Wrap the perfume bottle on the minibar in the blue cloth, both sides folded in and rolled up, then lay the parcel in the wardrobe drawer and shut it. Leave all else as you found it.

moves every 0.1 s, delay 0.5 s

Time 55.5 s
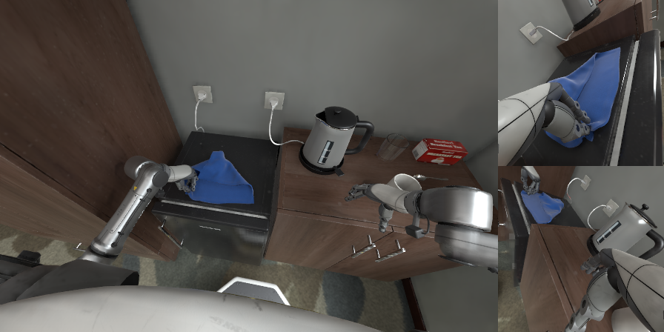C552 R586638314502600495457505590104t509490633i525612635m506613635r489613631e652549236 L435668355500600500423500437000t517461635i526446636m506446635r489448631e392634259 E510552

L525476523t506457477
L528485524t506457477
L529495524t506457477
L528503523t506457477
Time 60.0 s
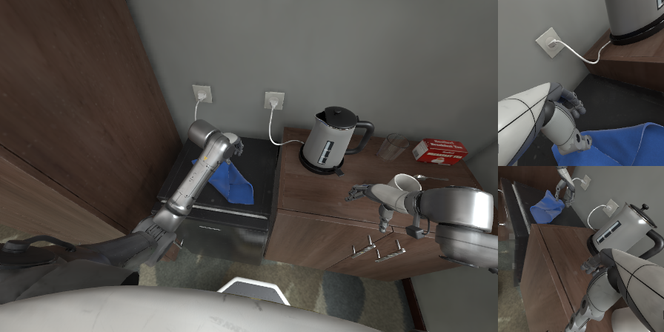C552 R586638313502600495457505590104t509490633i525612635m506613635r489613631e652549235 L480650378501600500454500411043t514479634i525420635m507419635r489419631e429638288 E510552

L508503481500482500500e505502497
L508503481500482500500e506501498
L507502481500482500500e508501500
L507502481499482501500e510500500
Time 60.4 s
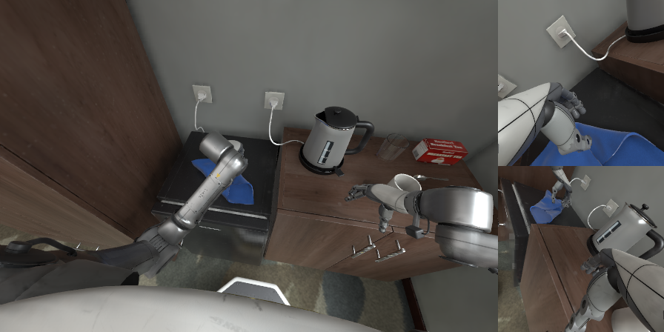C552 R586638313502600495457505590104t509490633i525612635m506613635r489613631e652549235 L484651371500600500480500402043t514479634i525420635m507419635r489419631e430639284 E510552

L507503481499482501500e517502497
L507503481499482500500e523503492
L508503481499482500500
L508504481500482501500
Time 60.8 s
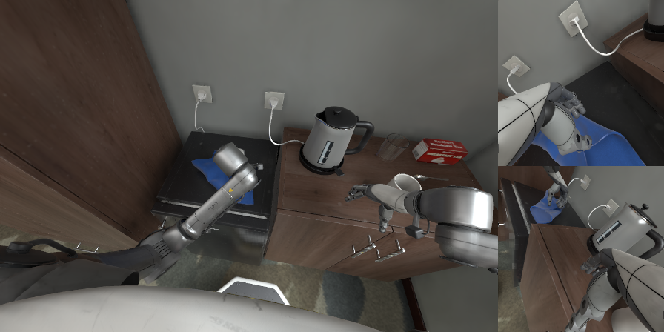C552 R586638313502600495457505590104t509490633i525612635m506613635r489613631e652549235 L487652364501600500504500400043t514479634i525420635m507419635r489419631e432640282 E510552

L507508481500483501500
L505517486499486500500
L504526491499491500500
L501529495499496500500
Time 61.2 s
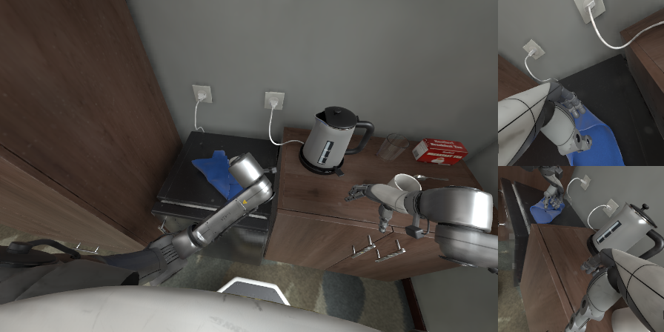C552 R586638314502600495457505590104t509490633i525612635m506613635r489613631e652549235 L491653355501600500535500406043t514479634i525420635m507419635r489419631e441642278 E510552

L500526497500499500500e495502494
L499519499
L499511499
L499505499
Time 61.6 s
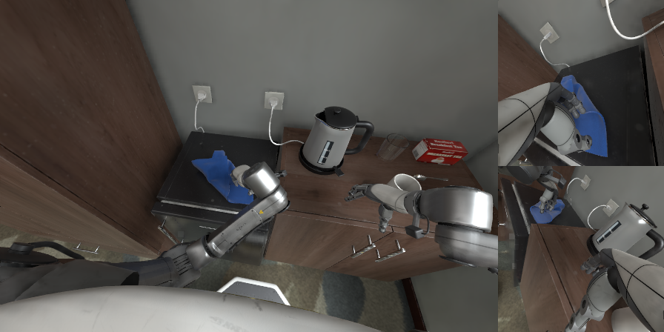C552 R586638314502600495457505590104t509490633i525612635m506613635r489613631e651549236 L494657349500600500554500416043t514479634i525420635m507419635r489419631e447643273 E510552

hold
hold
L498503500t500499500m500501500r500502500
Lt501496500i500504500m500504500r500505500
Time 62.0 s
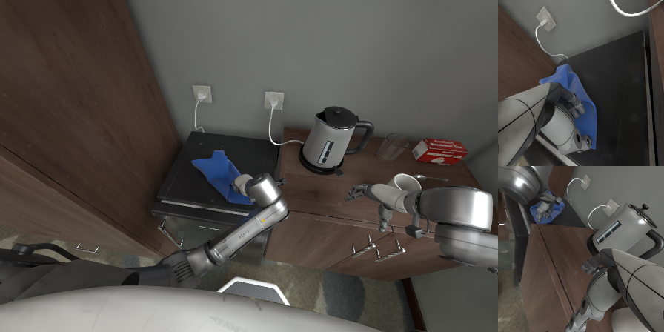C552 R586638314502600495457505590104t509490633i525612635m506613635r489613631e652549236 L494669347500600500557500418043t514479634i525420635m507420635r489419631e447644270 E510552

L498503501r500505500
L498502501i500504500r500505500
L498502501t501496501i500504501m500504501r500505500
L498503501r500505500
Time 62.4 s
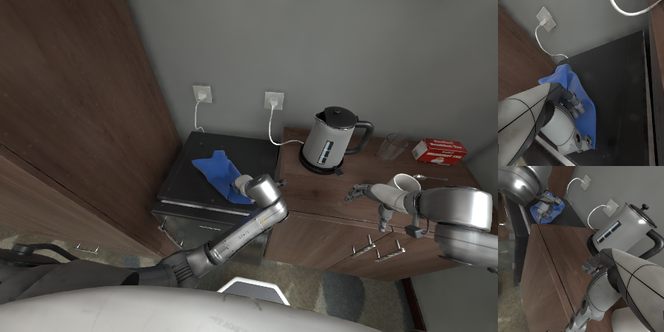C552 R586638314502600495457505590104t509490633i525612635m506613635r489613631e652549236 L494669348500600500557500418043t514479634i525420635m507420635r489419631e446644270 E510552

L497503500t501496500i500504500m500504500r500505500
L497503500t501493500i500506500m500505500r500505500
Lm500505500r500505500
L498503501t501494500i500505500r500505500
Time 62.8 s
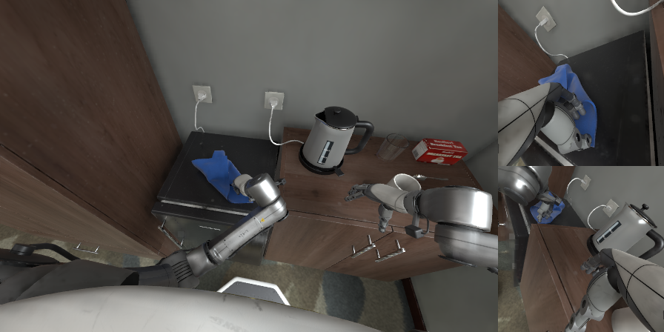C552 R586638314502600495457505590104t509490633i525612635m506613635r489613631e652549236 L494669348500600500557500418037t514476634i525423635m507424635r489426631e446644270 E510552

Lt501494500i500506500m500504501r500505500
L498503501t501494500i500506500m500504501r500505500
L497503501t501494500i500506500m500505500r500505500
Lt501494500i500506500m500505500r500505500
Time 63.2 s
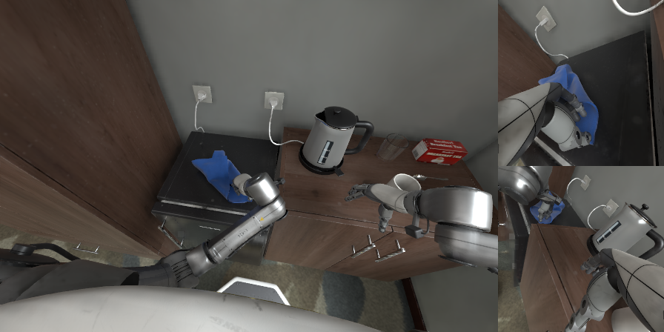C552 R586638314502600495457505590104t509490633i525612635m506613635r489613631e652549236 L493669349500600500557500418027t515471635i525429636m507429635r489432631e446644270 E510552

L497503500t501494500i500506500m500505500r500505500
Lt501493499i500506499m500505500r500505500
Lt501493499i500507499m500505500r500506500
Lt501496499i500507499m500505500
